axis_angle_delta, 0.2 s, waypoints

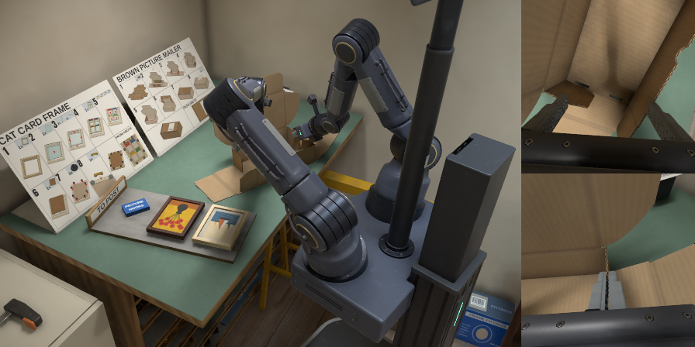R 493 -227 945, 77 -15 -62, -19 -98 0, 2. L 497 -12 967, 1 0 -100, -99 -11 -1, 110. Base. Camera -393 897 1803, 56 -59 -58, -73 -68 0

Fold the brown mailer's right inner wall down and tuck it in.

right position: 0.0 0.1 -0.7; rotation: 0.12 0.97 0.22 2.0; gripper: 0.0
left position: 0.2 0.0 -1.1; rotation: -0.26 0.88 0.40 1.3; gripper: 11.0
base: 0.0 0.0 0.0
